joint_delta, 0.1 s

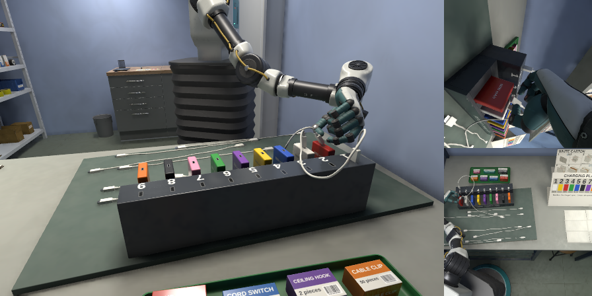R joints 35 21 49 -49 -89 24, 424 -584 136, -72 -48 -50, 56 -82 -2, 11, tips 17 29 106, 18 66 107, 7 44 74, -10 40 66, -22 39 59. Torso joints 435. Base. Camera 385 -1169 347, -29 87 -39, 95 31 -2

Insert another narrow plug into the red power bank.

R459527611601490498499t500500500i500500500m500500500r500500500l500500500 B500500500
